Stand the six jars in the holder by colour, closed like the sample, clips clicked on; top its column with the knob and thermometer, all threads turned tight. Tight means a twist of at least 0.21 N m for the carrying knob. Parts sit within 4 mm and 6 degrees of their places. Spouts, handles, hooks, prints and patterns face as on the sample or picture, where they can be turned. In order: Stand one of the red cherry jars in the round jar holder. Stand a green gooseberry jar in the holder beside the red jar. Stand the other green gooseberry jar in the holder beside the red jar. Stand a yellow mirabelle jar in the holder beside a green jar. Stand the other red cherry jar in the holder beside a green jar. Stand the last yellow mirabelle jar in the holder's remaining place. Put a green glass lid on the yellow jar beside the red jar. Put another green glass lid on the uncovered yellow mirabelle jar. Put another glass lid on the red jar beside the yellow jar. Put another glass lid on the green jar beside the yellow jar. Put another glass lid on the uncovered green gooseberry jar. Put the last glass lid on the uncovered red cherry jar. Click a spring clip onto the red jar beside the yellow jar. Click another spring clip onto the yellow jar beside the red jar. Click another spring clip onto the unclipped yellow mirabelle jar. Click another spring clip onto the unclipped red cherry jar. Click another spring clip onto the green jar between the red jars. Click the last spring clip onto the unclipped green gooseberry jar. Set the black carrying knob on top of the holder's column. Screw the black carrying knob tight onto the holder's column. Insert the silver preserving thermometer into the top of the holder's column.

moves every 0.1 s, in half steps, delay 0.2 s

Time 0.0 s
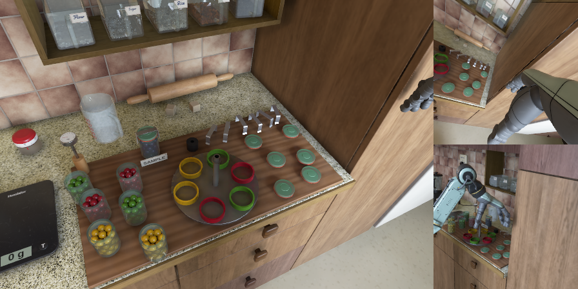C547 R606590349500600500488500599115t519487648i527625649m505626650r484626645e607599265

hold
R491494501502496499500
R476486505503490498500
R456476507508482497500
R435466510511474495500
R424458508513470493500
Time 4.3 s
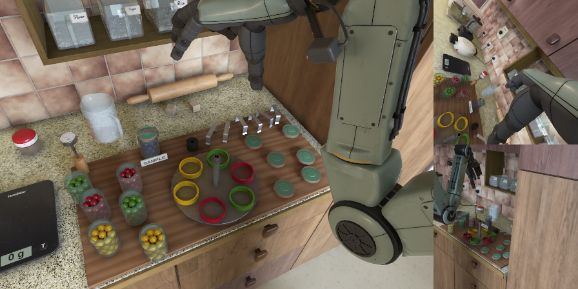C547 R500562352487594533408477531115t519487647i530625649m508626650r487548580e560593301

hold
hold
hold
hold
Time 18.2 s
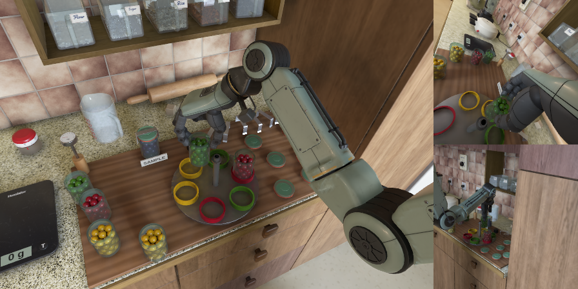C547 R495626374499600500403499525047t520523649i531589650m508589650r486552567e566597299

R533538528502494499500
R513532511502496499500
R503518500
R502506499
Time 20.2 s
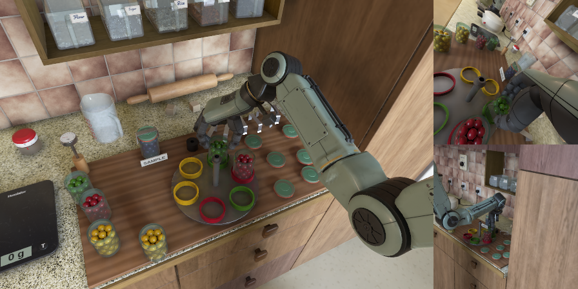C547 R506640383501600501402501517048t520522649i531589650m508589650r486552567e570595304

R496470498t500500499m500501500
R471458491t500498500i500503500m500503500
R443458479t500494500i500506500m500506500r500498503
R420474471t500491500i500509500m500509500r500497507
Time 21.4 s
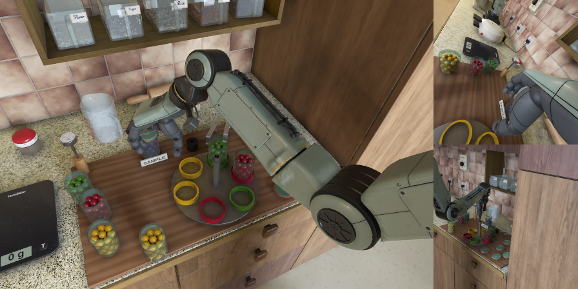C547 R464632368501600500402501518072t520510648i531601650m508601650r486549579e553591305

R400506464
R400506464500502503500
R401506466
R407506466
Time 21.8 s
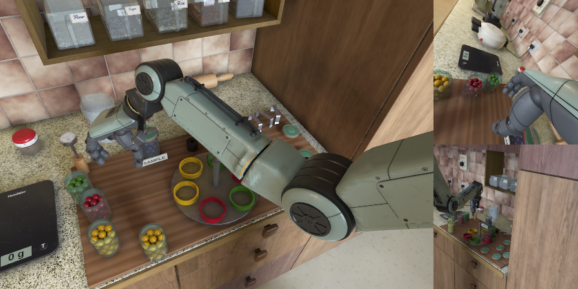C547 R442634360501600500402501518072t520510648i531601650m508602650r486549579e541586306

R416506469
R436504477
R461502487
R482502496
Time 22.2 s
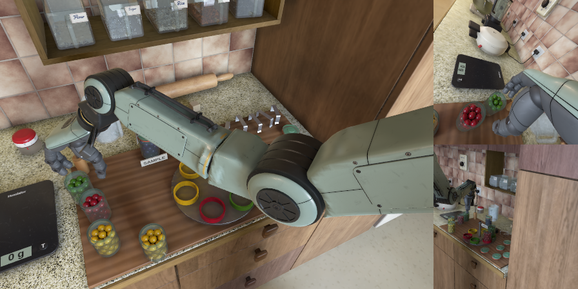C547 R423635353501600500402501519072t520510648i531602650m508602650r486549579e527577306

R494500499
hold
hold
hold
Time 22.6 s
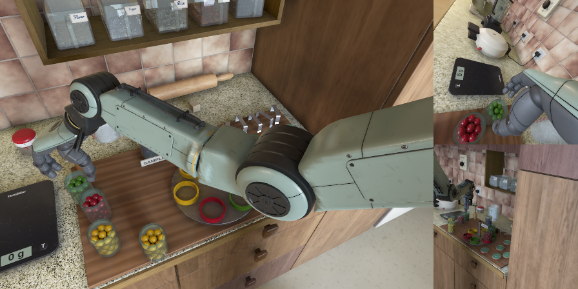C547 R419635351501600500402501519072t520510648i531602650m508602650r486549579e523573307

R501520502t500503500i500498500m500498500
R503536500t500506500i500495500m500495500
R503536500t499509500i500492500m500492500
R501526502t499511500i500490500m500490500
R500514500t500511500i500489500m500489500
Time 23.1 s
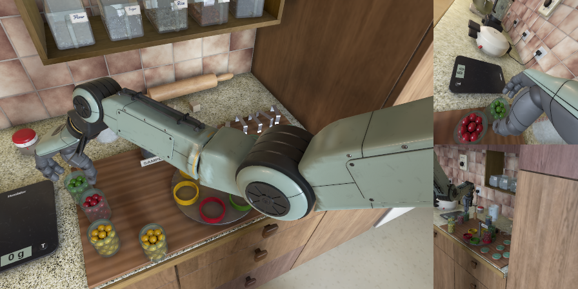C547 R419639351501600500402501519067t520513648i531599650m508599650r486549579e523573307

Rt500505500i500489500m500489500
Rt501502500i500499500m500500499
Rt501513498i499496499m500497498r500500497
Rt502524495i499492498m500494497
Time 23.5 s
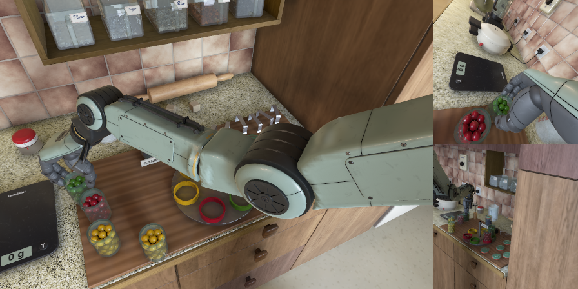C547 R419643352500600500402500519048t519521649i531589650m508588650r486549579e522573307

Rt502523495i499489498m499491497r500500496
Rt502525495i499485497m499486497r500500497
R500496500i498484497r500500497
R500478500r500500497
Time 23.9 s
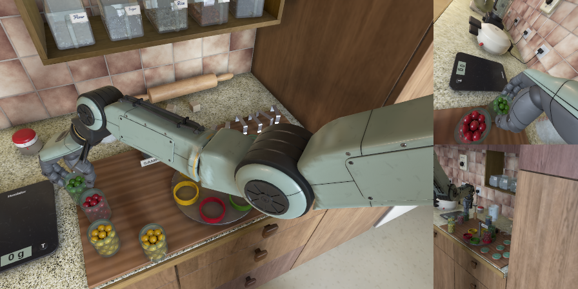C547 R419643352500600500402500519047t519524648i531590650m508589649r486549576e523573307

R500454500m500488496r500501497
R500422500
R504400499t503526494i499487498r500501497
R524404495
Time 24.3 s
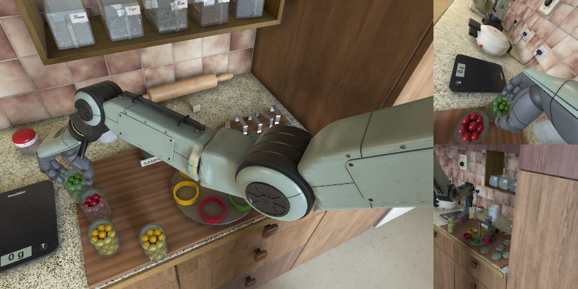C547 R419638352500600500402500519046t519523649i530588650m508587650r486549572e523574307

R545422490i499487497m500489497r500501497
R572456483500498500500
R594488479
R608510476499498498500
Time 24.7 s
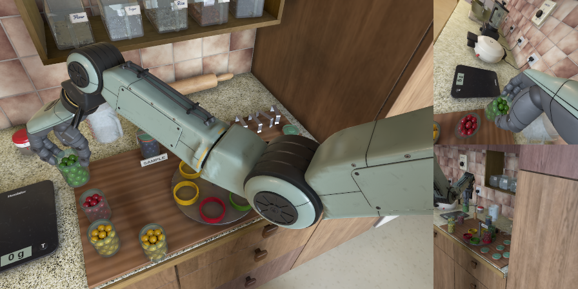C547 R424619350500600500402500519046t519523649i531589650m508587649r486550569e527577305

R610514475499496498500
R610518475
R607520474498498497500
R609518480498498497500
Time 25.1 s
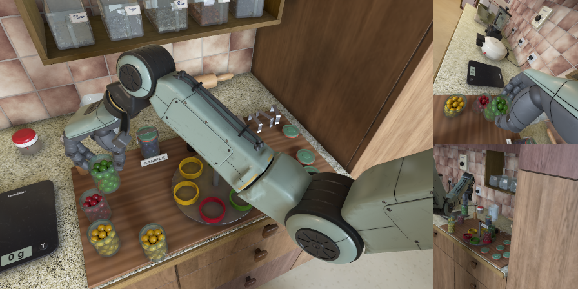C547 R445619345499600501402499517045t519523649i531589650m508586649r486551568e544590298

R611518489499496498500
R610518499
R610518509499498498500
R612518518498498497500
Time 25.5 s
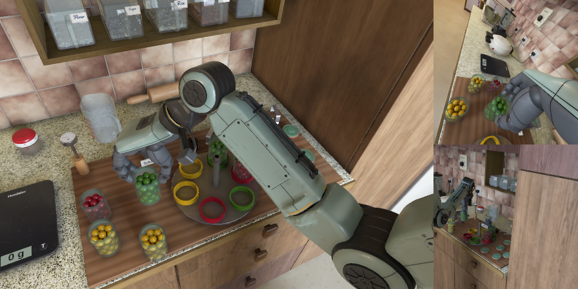C547 R469623341499600501401499516045t519523649i531589650m508586649r486551568e561598290

R610518522498498497500
R608518523499496498500
R610516522
R607518521500498497500
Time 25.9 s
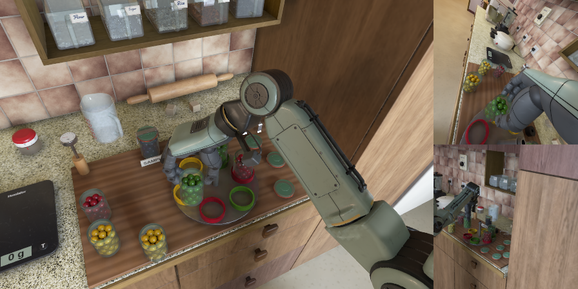C547 R493627344499600500401499514045t519523649i531589650m508586649r486551568e574601283

R598520520500498497500
R571522516
R539524509
R517520503
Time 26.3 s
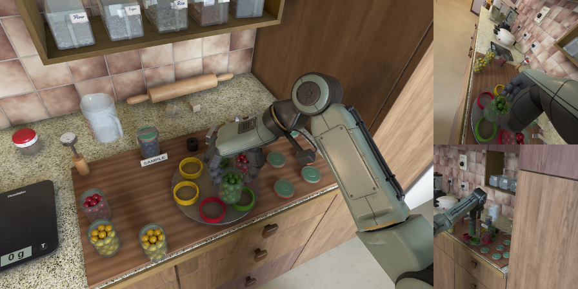C547 R515630349499600500401499512045t519523649i531589650m508586649r486551568e581602277

R506510501
hold
hold
R501510504500498497500t502526494i498485497m500491498r500501500
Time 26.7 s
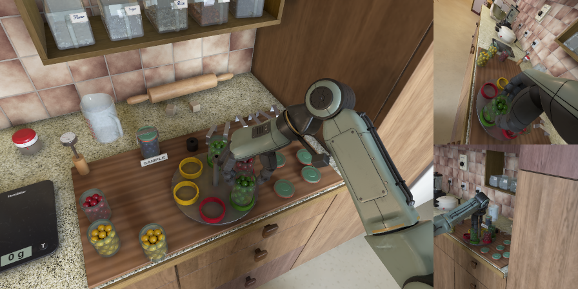C547 R521634350499600500401499512045t519523649i531589650m508586649r486551568e582602275

R501520509499498496500
R500522507
R500520503
hold
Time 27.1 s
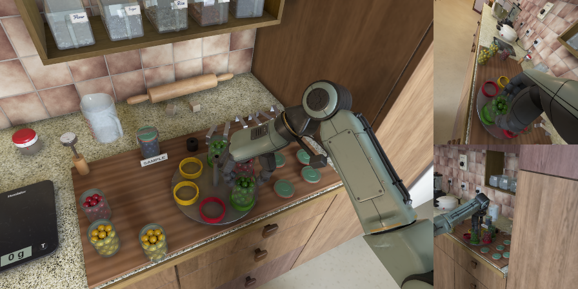C547 R521637351501600500401501511045t519523649i531589650m508586650r486552568e582602276

R502502499
hold
hold
Rt502520496i498489498m500493498
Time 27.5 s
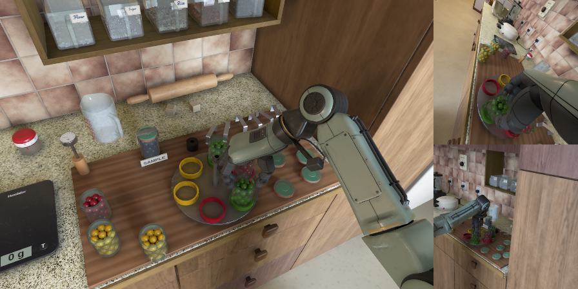C547 R521639351501600500401501511045t519523649i531589650m508586650r486552568e582602276

R500500500t500507499i499496499m500498499
Rt500499500i500501500m500501500
R500496500
R500484500i500501500m500501500
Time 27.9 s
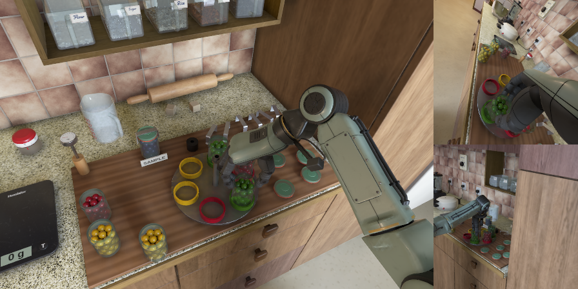C547 R521639351501600500401501511047t519523649i531590650m508587650r486552568e582602276

R496470498t500499500m500501500
R478462486t500498500i500503500m500503500
R457462472t500494500i500506500m500507500r500499503
R437476457500502500500t500492500i500509500m500510500r500499506
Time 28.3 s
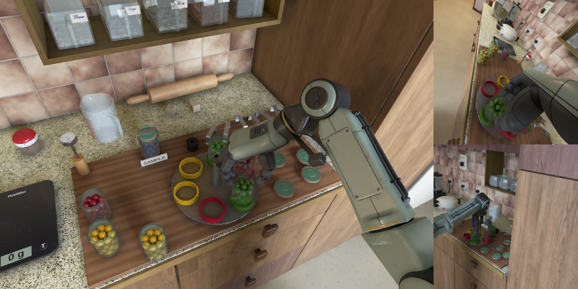C547 R520635351502600500401502511050t519521649i531591650m508588650r486552568e582602276

R424492449t501492500i500508500m500510500r500499506
R420502444500500503500i500504500r500499506
R420508444r500498505
R421510446r500498505
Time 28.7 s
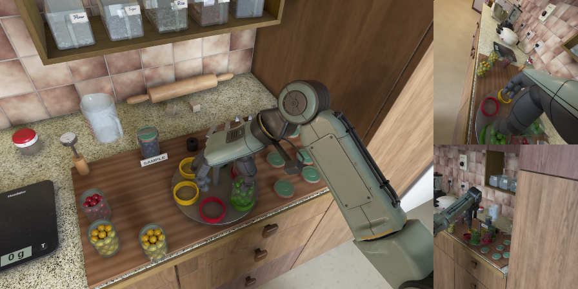C547 R506631341502600500401502512069t519512649i531601650m508599650r487551574e581602276

R420510447
R419510445
R419510445500502503500
R425510451
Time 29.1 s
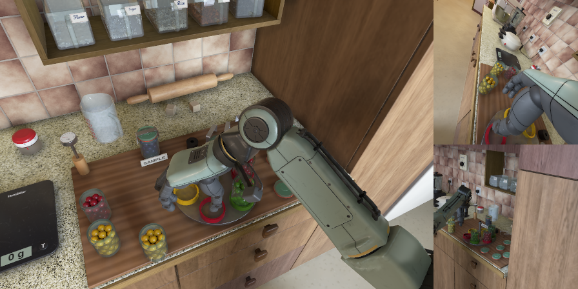C547 R488633329502600500401502512071t520511649i531601650m508601650r487548580e579602275

R437508457500500503500
R453506470
R470504479
R486502491
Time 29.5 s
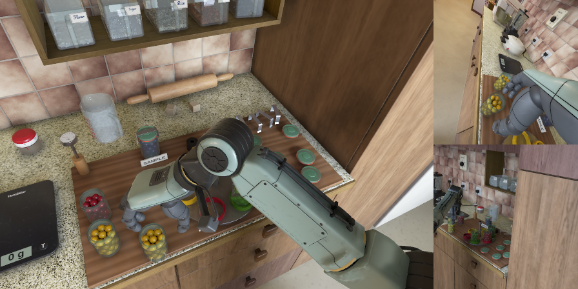C547 R473635319501600500401501513071t520511649i531601650m508601650r487548580e574602277

R495500496
hold
hold
hold
R501518502t500504500i500497500m500497500
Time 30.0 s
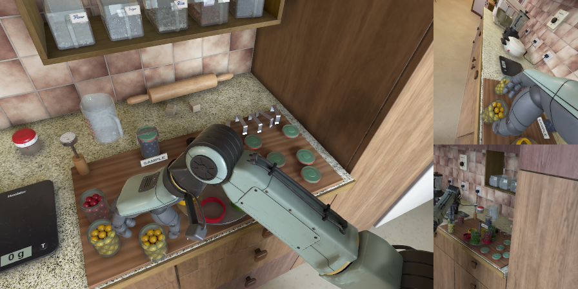C547 R470635317500600500401500513071t520511649i531601650m508601650r487548580e572601277

R502536503t500507500i500493500m500493500
R501536502t500510500i500490500m500490500
R502528499t500511500i500489500m500489500
R502516499t500510500i500489500m500489500
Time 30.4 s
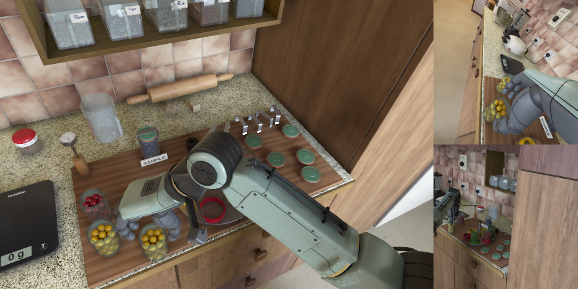C547 R470640317501600500401501512061t520516649i531596650m508596650r487548580e573602277

Rt500505500i500499500m501500500
Rt500507499i499497499m500497499r500500499
Rt501517496i498492498m500493497r500500496
Rt501524494i498487497m500488496
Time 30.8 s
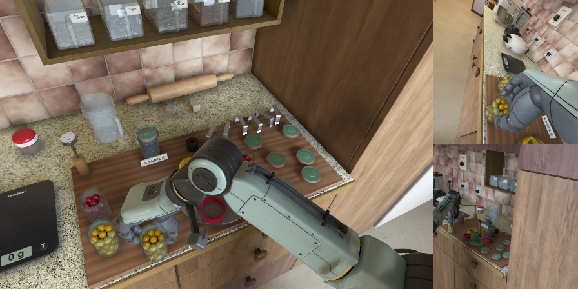C547 R470642317500600500401500512049t520521649i532590650m508590650r487548580e574602276

Rt501523495r500500496
Rt501525495i499485498m500487497r500500497
R500496503r500500497
R502482506r500501497
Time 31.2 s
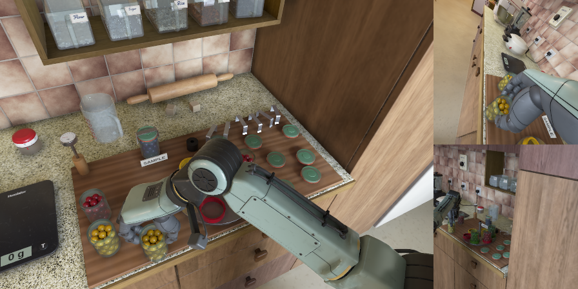C547 R470643317500600500401500512047t520523648i531589650m508589649r487548575e574602276

R503464515
R510452542t503526494i498487497r500501497
R520452572500502500500
R526466594r500501497
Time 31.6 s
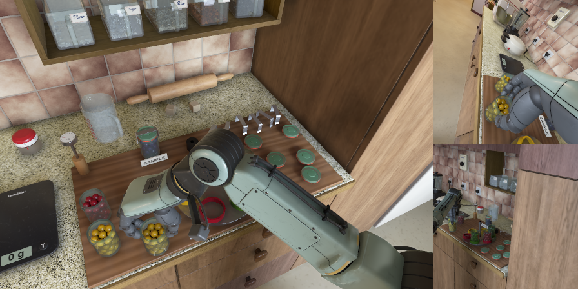C547 R471638320500600500401500512047t519522648i532588650m508588650r487549571e573602277

R529482602500502500500
R529492602500502500500
R531494601i498489498m499487496r500501499
R531496601502502499500
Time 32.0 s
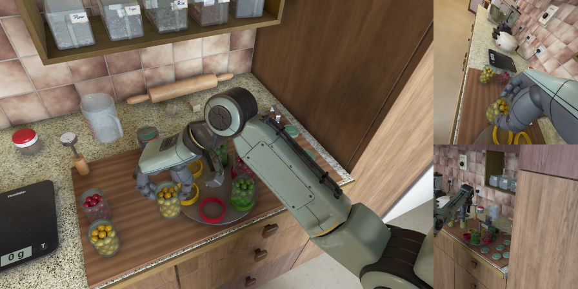C547 R477632340500600500401500514045t520523648i532586650m508589650r487550568e569600284

R528498600
R526502594500502500500
R525506586
R519510560502502499500
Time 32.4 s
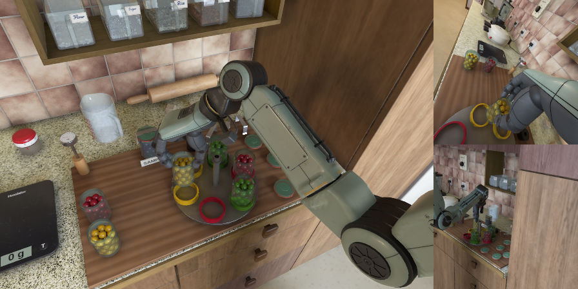C547 R483632362500600500401500515045t520523648i531585650m507589650r486551567e565597295

R510512535
R504508512
R500500503
R500498500
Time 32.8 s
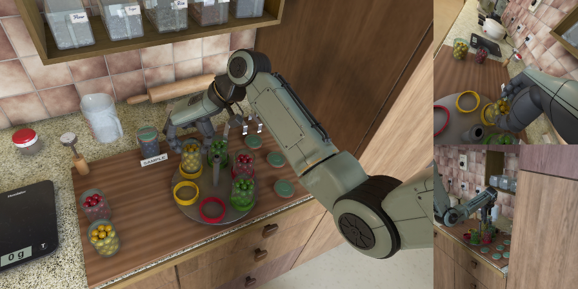C547 R487634374500600499401500516045t520523648i531585650m507589650r486551567e563595303

hold
Rt501525495i499490498m500486496
hold
hold
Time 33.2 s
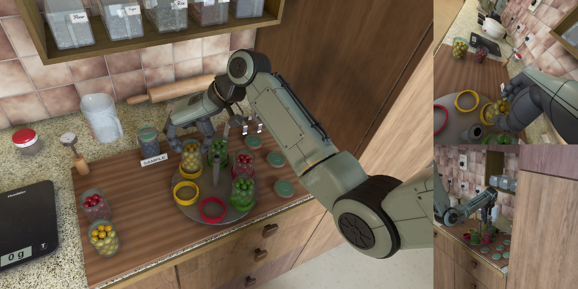C547 R487634374500600500401500516045t521523648i531585650m507589650r486551567e563594304

R500494497
R500488500
R500488500
hold
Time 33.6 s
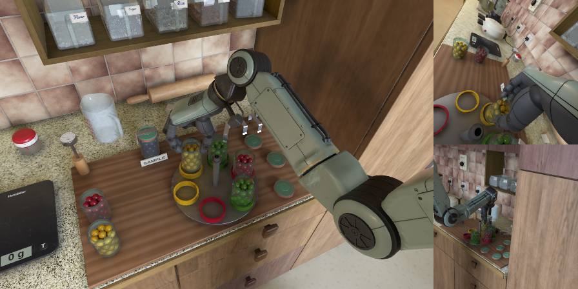C547 R487634374500600500401500516045t520523649i531585650m507589650r486551567e563594303

hold
hold
R499510496504500502500
R499522491508500501500t500525495
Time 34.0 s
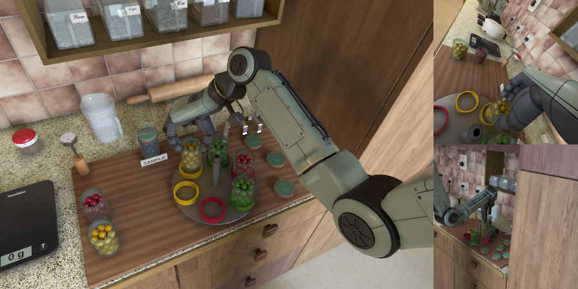C547 R487633374500600500401500516045t520523649i531585650m507589650r486551567e563594304

R499526491
R499522496
R500512500
hold
